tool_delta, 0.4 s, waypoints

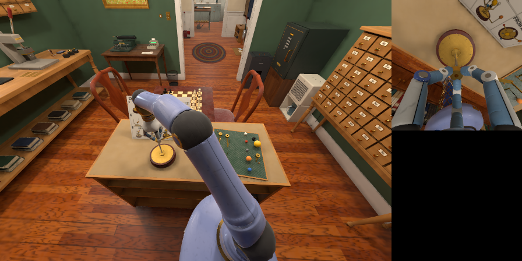R -209 550 448, 3 100 0, 100 -3 9, 18, tips 0 -17 146, 14 9 146, -15 9 146. Base. Camera 740, 0 74 68, 100 0 0

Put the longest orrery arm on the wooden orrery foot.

R500500564498501500485t500520489i475486483m526484482 B500500500
